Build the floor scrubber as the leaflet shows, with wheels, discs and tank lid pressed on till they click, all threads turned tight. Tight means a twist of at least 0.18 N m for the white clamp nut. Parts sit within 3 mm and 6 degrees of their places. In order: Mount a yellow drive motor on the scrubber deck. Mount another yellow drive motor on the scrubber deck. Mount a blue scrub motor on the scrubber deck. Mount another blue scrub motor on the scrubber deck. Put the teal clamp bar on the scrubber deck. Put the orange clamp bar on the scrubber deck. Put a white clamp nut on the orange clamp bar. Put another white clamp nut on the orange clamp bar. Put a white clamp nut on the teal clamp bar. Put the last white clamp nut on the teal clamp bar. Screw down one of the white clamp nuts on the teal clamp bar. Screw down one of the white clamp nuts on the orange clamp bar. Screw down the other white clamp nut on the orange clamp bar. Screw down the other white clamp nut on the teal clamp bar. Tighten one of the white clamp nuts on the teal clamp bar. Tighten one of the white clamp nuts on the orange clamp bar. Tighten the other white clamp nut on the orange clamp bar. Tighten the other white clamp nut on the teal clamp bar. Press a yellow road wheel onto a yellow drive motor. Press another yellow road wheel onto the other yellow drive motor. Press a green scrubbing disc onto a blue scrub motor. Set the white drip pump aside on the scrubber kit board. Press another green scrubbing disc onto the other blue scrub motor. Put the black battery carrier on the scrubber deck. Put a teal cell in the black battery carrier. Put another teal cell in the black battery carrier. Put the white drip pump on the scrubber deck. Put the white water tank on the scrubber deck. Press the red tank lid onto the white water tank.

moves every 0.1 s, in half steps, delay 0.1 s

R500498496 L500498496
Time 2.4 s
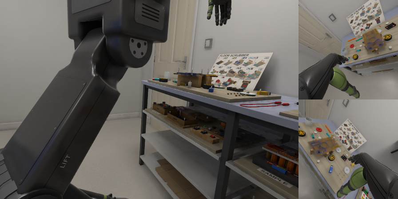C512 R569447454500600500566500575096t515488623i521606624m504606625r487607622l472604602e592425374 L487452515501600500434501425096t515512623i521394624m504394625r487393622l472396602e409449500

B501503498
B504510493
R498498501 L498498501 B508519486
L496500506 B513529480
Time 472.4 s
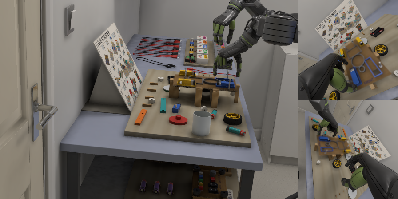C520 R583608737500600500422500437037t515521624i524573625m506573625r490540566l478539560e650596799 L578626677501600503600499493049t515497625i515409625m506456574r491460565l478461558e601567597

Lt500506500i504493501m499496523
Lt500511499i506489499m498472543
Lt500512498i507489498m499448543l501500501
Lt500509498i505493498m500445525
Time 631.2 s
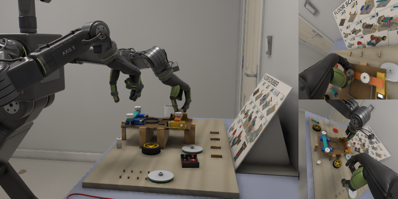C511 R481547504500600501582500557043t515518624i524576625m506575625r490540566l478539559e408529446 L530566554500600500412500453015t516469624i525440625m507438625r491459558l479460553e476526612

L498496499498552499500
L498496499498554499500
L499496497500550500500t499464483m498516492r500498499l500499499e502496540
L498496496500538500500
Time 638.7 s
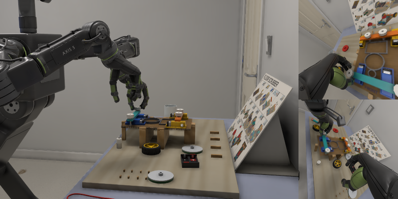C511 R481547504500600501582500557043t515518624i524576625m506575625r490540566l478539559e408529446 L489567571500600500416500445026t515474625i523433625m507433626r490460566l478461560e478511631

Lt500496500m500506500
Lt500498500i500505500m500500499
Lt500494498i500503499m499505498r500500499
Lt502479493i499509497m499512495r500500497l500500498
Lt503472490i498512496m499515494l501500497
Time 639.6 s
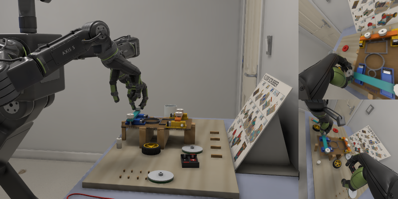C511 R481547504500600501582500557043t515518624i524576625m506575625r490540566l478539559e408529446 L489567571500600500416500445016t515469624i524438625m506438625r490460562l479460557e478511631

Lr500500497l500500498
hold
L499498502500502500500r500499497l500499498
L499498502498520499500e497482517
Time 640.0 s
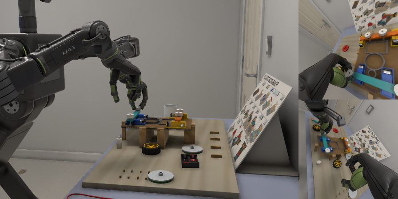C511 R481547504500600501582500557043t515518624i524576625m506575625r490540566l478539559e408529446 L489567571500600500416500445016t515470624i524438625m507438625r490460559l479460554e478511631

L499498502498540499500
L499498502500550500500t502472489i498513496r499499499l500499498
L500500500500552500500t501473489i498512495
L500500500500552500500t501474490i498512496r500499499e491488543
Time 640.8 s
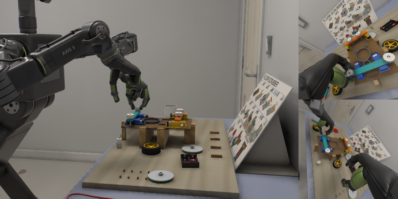C511 R481547504500600501582500557043t515518624i524576625m506575625r490540566l478539559e408529446 L489567571500600500400500505016t516470624i524439625m507438625r490457556l478458551e475507647

L499498502500550500500t500473490m499513495
L499500502498550499500t501470488i498514495m499514494e481498545
L499500502498552499500t500472489i498513495m499513494
L499498502500552500500t501468486i498514494m500515493
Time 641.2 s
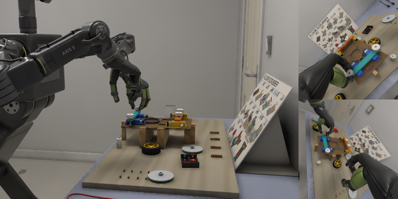C511 R481547504500600501582500557043t515518624i524576625m506575625r490540566l478539559e408529446 L489567571501600500409501542016t517470624i524439625m506439626r490457556l478458551e471507657

L499500502500550500500t500470487i497513495m500514493
L499500502500552500500t500469487i497514495m500515493
L499500502499552502500t500472489i497512496m499513494
L499500502500550500500t500469486i498514494m499515493
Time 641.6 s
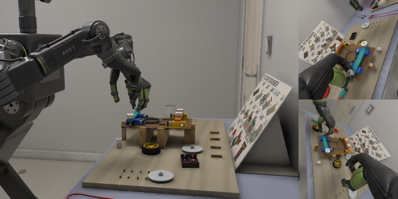C511 R481547504500600500582500557043t515518624i524576625m506575625r490540566l478539559e408529446 L489567571501600500432500573016t517470624i524439625m506439626r490457556l478458551e468507664

L499500502500552500500t500465484i498516493m499516492
L499500502500552500500t500464483i497517493m499517491
L500498500498552499500e500502500
L500498500498552499500
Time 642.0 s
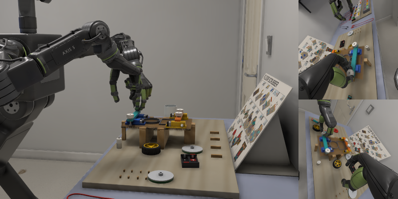C511 R481547504500600500582500557043t515518624i524576625m506575625r490540566l478539559e408529446 L489567571500600500463500593015t517469624i524439625m505439625r490457556l478458551e466508667

L500498500500548500500
L500498500500530500500
hold
L500498500501504498500t498465484i498518493
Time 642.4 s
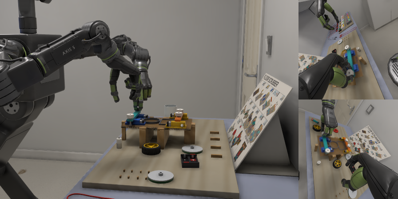C511 R481547504500600500582500557043t515518624i524576625m506575625r490540566l478539559e408529446 L489567571500600499494501600015t517469624i522438625m504439625r490457556l478458551e467510666

hold
hold
L500496500t497473489i499514495m501513494
Lt499491497i500505498m501504498
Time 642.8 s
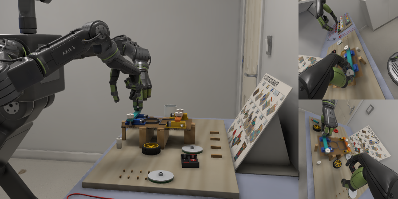C511 R481547504500600500582500557043t515518624i524576625m506575625r490540566l478539559e408529446 L489567571500600500495500600015t517469624i523438625m504439625r490457556l478458551e467510666

Lt500501500i500499500m500499500
Lt500503500i499497500m500497500
Lt499504500i499495500m499495500
L497496501500494500500t498509500i500490500m501489500r500502504l500502504
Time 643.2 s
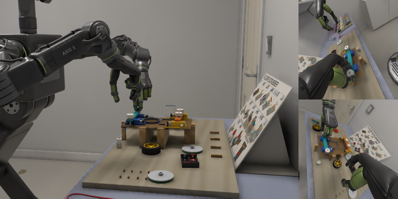C511 R481547504500600500582500557043t515518624i524576625m506575625r490540566l478539559e408529446 L489567571500600500496500600019t518472624i523436625m504438625r490457556l478458551e467510666

L497498501500470500500t497508500m502492500l500501503
L496500502500446500500t498504500i501496500r500502507l501502505
L496498502500432500500t499500500r500500504e497490501
L497498501500426500500i500501500m501500500r500500504l500500502
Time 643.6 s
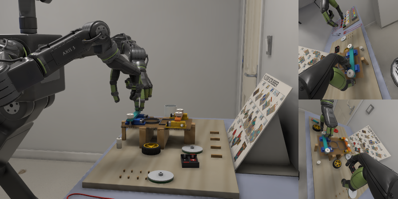C511 R481547504500600500582500557043t515518624i524576625m506575625r490540566l478539559e408529446 L489567571500600500475500597037t516480624i523427625m505428625r490459560l478460554e466508667

L497498501500424500500r500500502l500500502
L499498502500422500500r500500502
L500498500500420500500r500500502l500500502
L500498500500418500500l500500502
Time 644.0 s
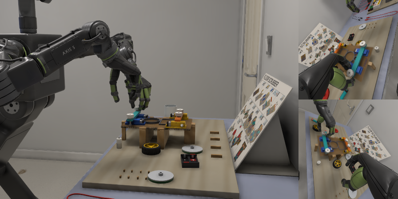C511 R481547504500600500582500557043t515518624i524576625m506575625r490540566l478539559e408529446 L489567571500600500427500569035t516479624i523428625m506428625r490459564l478461558e468507664

L498498499500418500500r500501501
L497500501500420500500
L497500501502420501500e525486417
L497498501502418501500l501500500
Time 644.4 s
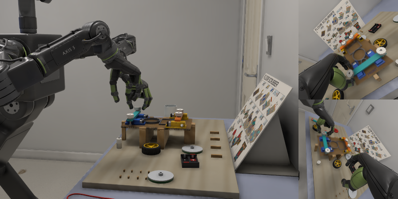C511 R481547504500600500582500557043t515518624i524576625m506575625r490540566l478539559e408529446 L489567571500600499401500516035t516479624i523428625m506428625r490460566l478461559e474509651

L499498502503418499500e515480414
L497500501502418501500e506456413
L499498502500438500500e498446436
L498496503500470500500
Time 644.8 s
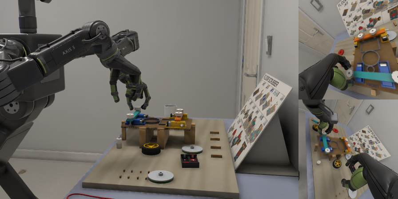C511 R481547504500600500582500557043t515518624i524576625m506575625r490540566l478539559e408529446 L489567570500600500410500456035t516479624i523428625m506428625r490460566l479461559e477503633

hold
hold
hold
Lt499495500i500504500m500505500
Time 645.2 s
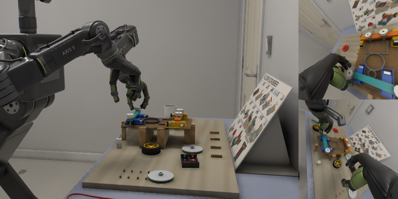C511 R481547504500600500582500557043t515518624i524576625m506575625r490540566l478539559e408529446 L489567571500600500417500445035t516479624i523428625m506428625r490460566l479461559e476499629

hold
Li500504500m500505500
Lt500496500i500504500m500505500
Lt500496500i500504500m500505500
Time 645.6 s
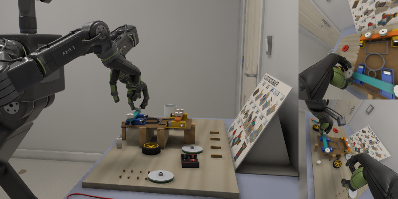C511 R481547504500600501582500557043t515518624i524576625m506575625r490540566l478539559e408529446 L489567570500600500417500445026t515474624i523432625m506433625r490460566l479461559e476499629

Lt500496500i500504500m500505500
Lt500501500i500504500m500501500
Li500504501
Li500502500m500500499
Lt501485496i499505498m500508497r500500499l500500499
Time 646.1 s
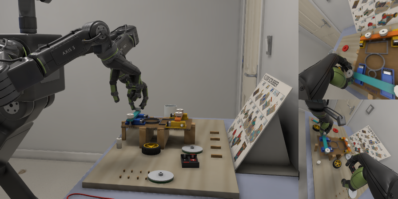C511 R481547504500600501582500557043t515518624i524576625m506575625r490540566l478539559e408529446 L489567571500600500417500445021t515474625i524438626m506436626r490460566l479461559e476499629

Lt503472490i498511495m499514494r500500497l500500497
Lt503472490i498511495
Lr500500497l501500497
Lt502475491i499511496r500500497
Lm500513494r500500497l501499498
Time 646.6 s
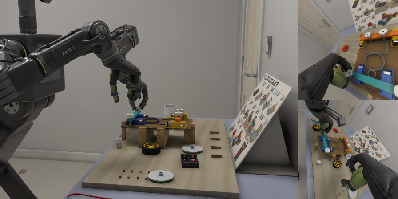C511 R481547504500600501582500557043t515518624i524576625m506575625r490540566l478539559e408529446 L489567570500600500417500445017t516470624i523438624m506438625r490460562l479461556e476499629

Lt501475491r500500497l500500498
hold
L499498502500510500500r500499497l500500498
L499498502500532500500t502471489i498513496m499515494l500499498
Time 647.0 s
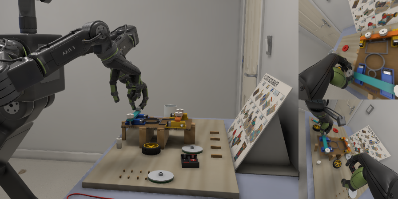C511 R481547504500600501582500557043t515518624i524576625m506575625r490540566l478539559e408529446 L489567571500600500416500445017t516470624i524439624m506438625r490460559l479460554e476499629

L499498502498548499500t502468487i497514495m499517493
L499498502498552499500t502465484i497516494m499518491r499499499l500499499
L499498502500550500500l500499499e492492542
L499498502500552500500r500499499
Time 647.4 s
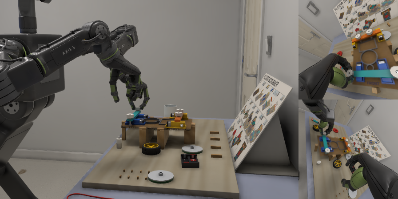C511 R481547504500600501582500557043t515518624i524576625m506575625r490540566l478539559e408529446 L489567571500600500403500476016t517470624i523439625m506438625r490459557l479459552e475498636

L497498501498552499500r500499499
L499498502498552499500
L499498502500552500500e486498548
L499498502500550500500
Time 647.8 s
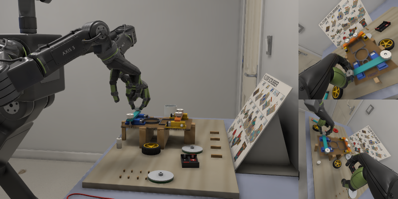C511 R481547504500600501582500557043t515518624i524576625m506575625r490540566l478539559e408529446 L489567571500600500401500514016t517470624i524439625m507438625r490458556l478458551e473498646

L499498502498544499500
L499498502498530499500
L500498500500520500500t499465484r500499499
L498498499499518502500
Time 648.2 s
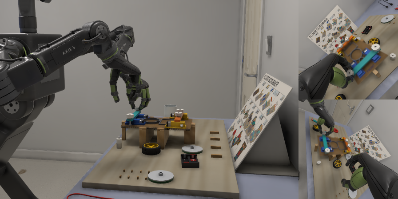C511 R481547504500600500582500557043t515518624i524576625m506575625r490540566l478539559e408529446 L489567571501600500409501541016t518470624i524439625m507439625r490458556l478458551e471498655

L498498499499518502500
L500498500500518500500
L497498501498518499500
L497498501498516499500e493496512
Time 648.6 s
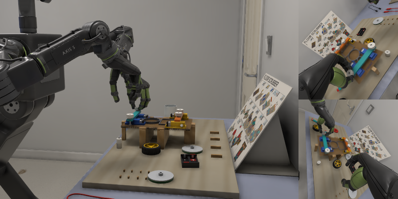C511 R481547504500600500582500557043t515518624i524576625m506575625r490540566l478539559e408529446 L489567571501600500415500552016t517470624i524439625m507439625r490457556l478458551e470499658

L500498500500516500500
L498498499500518500500t498465484
L498498499500518500500
L500498500499518502500
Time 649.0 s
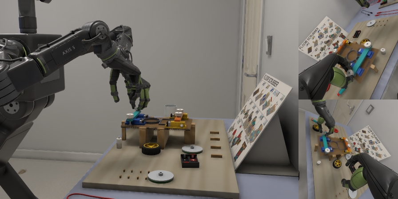C511 R481547504500600500582500557043t515518624i524576625m506575625r490540566l478539559e408529446 L489567571501600500422501562016t517470624i524439625m507439625r490457556l478458551e468498660

L500498500499526502500
L497500501500538500500
L497500501500540500500t497465484i498515494
L499498502500484500500
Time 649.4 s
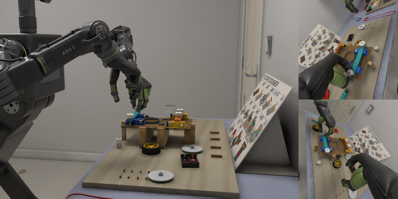C511 R481547504500600500582500557043t515518624i524576625m506575625r490540566l478539559e408529446 L489567571501600500437500578016t517470624i524438625m506439625r490457556l478458551e467498663

hold
L497498498
Lt506467485
hold
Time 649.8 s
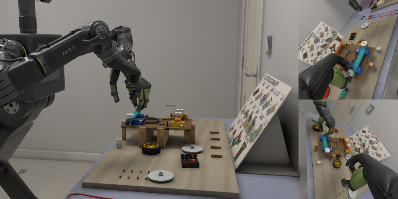C511 R481547504500600500582500557043t515518624i524576625m506575625r490540566l478539559e408529446 L489567571501600500429500571014t509468623i525439625m507439625r490457556l478458551e467499662

hold
L498498499499522502500t508467485m498518491
L497498498499542502500
L498498499500550500500
L498498499500550500500
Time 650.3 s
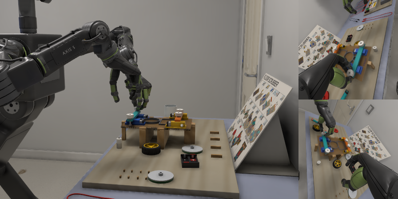C511 R481547504500600500582500557043t515518624i524576625m506575625r490540566l478539559e408529446 L489567571500600500441500580015t512469624i525438625m505440624r490457556l478458551e467499664

L498498499498550499500t505466484i496517494m501515492
L497496498498550499500
L497496498500550500500
L497498498499548502500t497466484i497520492e509524492
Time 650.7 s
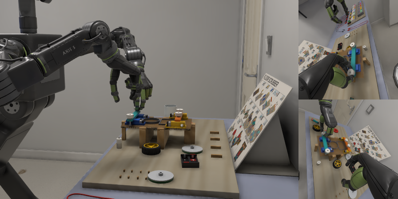C511 R481547505500600500582500557043t515518624i524576625m506575625r490540566l478539559e408529446 L489567571500600500473500596015t520469624i524436625m506442624r490457556l478458551e466500665

L495498497499532502500
Lt492466485m499511494
hold
Lt491466484
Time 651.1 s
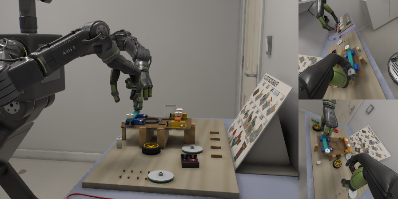C511 R481547504500600500582500557043t515518624i524576625m506575625r490540566l478539559e408529446 L489567570500600499495501600014t523469624i525437625m506443624r490457556l478458551e467503665

L495498497500502500500
L497500498500506500500t492467484m501512493
L497500498500508500500
L497498498500510500500
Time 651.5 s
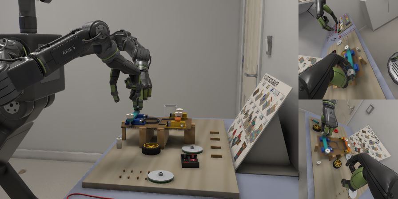C511 R481547504500600500582500557043t515518624i524576625m506575625r490540566l478539559e408529446 L489567571500600499497501600013t520469624i525437625m504443624r490457556l478458551e467504665

L495498497500510500500t491466484i496518493
L495498497502510501500
L497498498502510501500
L495498497500508500500t490466484
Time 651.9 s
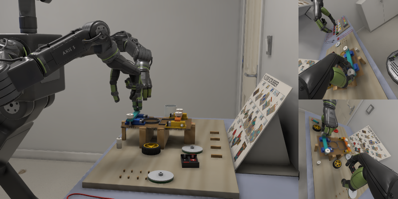C511 R481547504500600500582500557043t515518624i524576625m506575625r490540566l478539559e408529446 L489567571500600499503501600014t520469624i525437625m505442624r490457556l478458551e468505664

hold
hold
Lt496475490i497514495m500510495
L497496498t497491498i499505499m500504499
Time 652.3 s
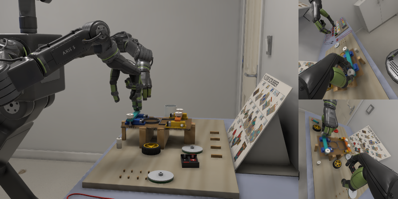C511 R481547505500600500582500557043t515518624i524576625m506575625r490540566l478539559e408529446 L489567571501600499506501600014t518469624i525437625m505442624r490457556l478458551e468506664

Lt501501500i500499500m500499500
L497496498t501503500i500497500m500497500
L496490500t500504500i500495500m500494500
L497480501t497511500i500488500m501483501r500502504l500500503
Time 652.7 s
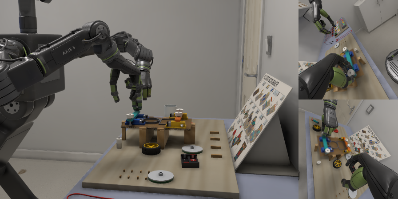C511 R481547504500600500582500557043t515518624i524576625m506575625r490540566l478539559e408529446 L489567570500600499506501600019t520472624i524436625m504441624r490457556l478458551e468506664

L499470502t496512500i500491500r500501503l500501503
L498468503t496507500m502491501r500502506l501502506
L498478503t498501500i499499500m501498500r500501504l500501503
Ll500500503
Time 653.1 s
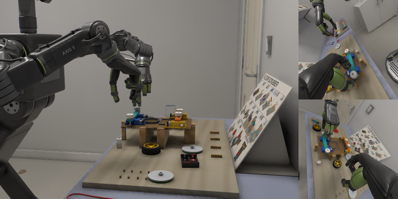C511 R481547504500600500582500557043t515518624i524576625m506575625r490540566l478539559e408529446 L489561570500600499506501600043t516483624i524425625m505425625r490459560l478460555e467504664

Lr500500502l500500502
Lr500500502
R501500503500502500500t500494500i500506500m500506500 L498494503500498500500t500505500i500494500m500494500r500500502
R508514509500510500500t500482500i500518500m500518500 L498474515500490500500t500517500i500482500m500482500r500500502l500500501
R517532519500522500500t500481500i500518500m500519500 L502460533500478500500t500519500i500481500m500481500r500500502
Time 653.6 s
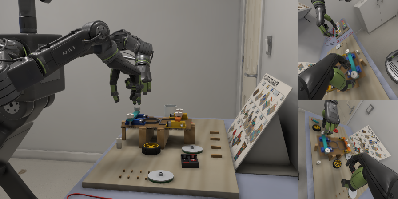C511 R481547504500600500583500556045t515517624i524577625m506577625r490540566l478539559e408529446 L489560570500600499506501600044t515483624i524424625m506424625r490460564l478460558e467503665

R524548526498532499500 L503486562502462501500e459478555
R530560531498538499500 L506520586502446501500l501501501e446490570
R537566535498544499500m500501500 L505540595500438500500e439504573
R537568535498546499500 L505546595500438500500e439512566
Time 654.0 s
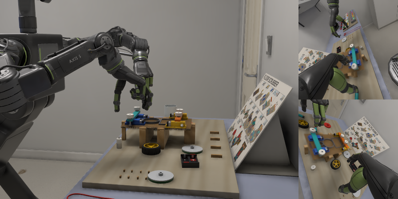C511 R487557509500600500593500537082t515498624i524595625m507595625r490540566l478539559e412533449 L490558582500600500479500598081t515501625i524405626m506405625r490460566l478461559e459500676

R538568534498544499500 L506548594502438501500
R537568533500544500500 L504550590502440501500
R536564530500542500500 L504556574501450498500
R531560527498538499500 L502564557501462498500
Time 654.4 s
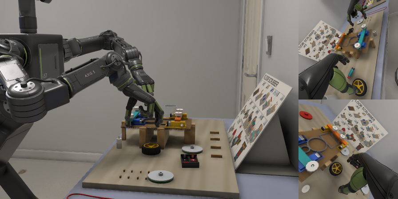C511 R495572516499600501600501505082t515498624i524595625m507595625r490540566l478539559e422542458 L492569603499600499437500578082t515502624i524405626m506405625r490460566l479461560e446504689

R521550519498528499500 L501562531502478501500
R512540511498516499500 L498554511502492501500
R505520503499508497500 L497532501
R498506499
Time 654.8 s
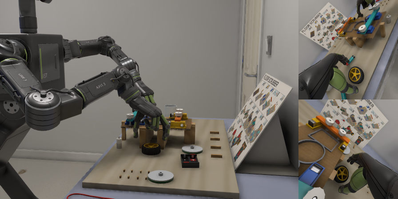C511 R501583521499600500599501483082t515498624i524595625m507595625r490540566l478539559e428549466 L493582611499600500424500565082t515502624i524405626m506405625r490460566l479461560e443511692

hold
hold
hold
hold
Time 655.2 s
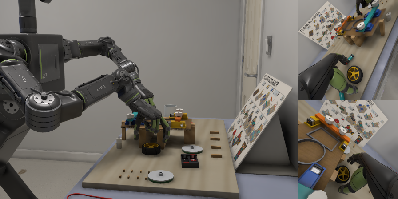C511 R501585521500600500598500482082t515498624i524595625m507595625r490540566l478539559e428550466 L492584611500600500424500565082t515502624i524405626m506405625r490460566l479461560e443511692

R499498497 L500496496
R498496496 L500496496
R498496496
hold
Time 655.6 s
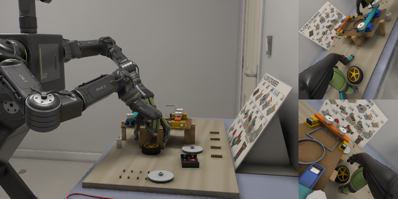C511 R501584521500600500598500482082t515498624i524595625m507595625r490540566l478539559e428550466 L493584610500600500424500565082t515502624i524405626m506405625r490460566l479461560e444511692

hold
R497510501 L498510496
R497520501 L496520495
R499524502 L496524495
R499520502 L497522498e507504495
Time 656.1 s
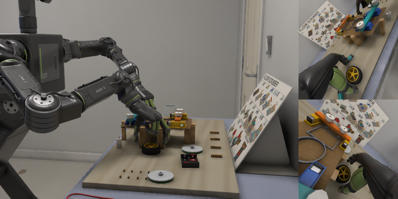C511 R501587521500600500598500482082t515498624i524595625m507595625r490540566l478539559e427551466 L493586610500600500424500565082t515502624i524405626m506405625r490460566l479461560e444512691

R497520501e497504501 L498520499e508502493
R497518498 L498518499e506506497
R499508497 Le504506498
hold
